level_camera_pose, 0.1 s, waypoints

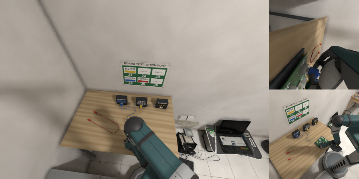R -31 949 262, 6 56 83, -100 -3 9, 8, tips 17 30 107, 18 62 109, 7 45 62. Base. Head 38 51. Camera 993, 0 77 64, 100 0 0
R492737315506556583400497509008t500500500i500500500m500500500 B500500500 E500500

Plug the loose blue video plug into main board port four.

R492740316505555583400498508000t504523486i505476483m500499501 B500500499 E498500
